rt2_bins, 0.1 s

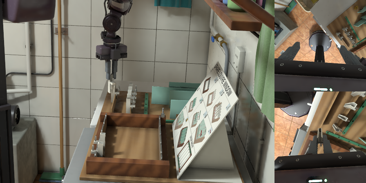R 254 -302 185, 0 0 -100, 97 -24 0, 13. L 482 35 479, 0 0 -100, 0 -100 0, 110. Base. Camera -783 -1547 669, 65 69 -32, 73 -68 4

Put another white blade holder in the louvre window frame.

0 118 117 128 128 130 94 255 128 128 128 128 128 128 0 128 128 128
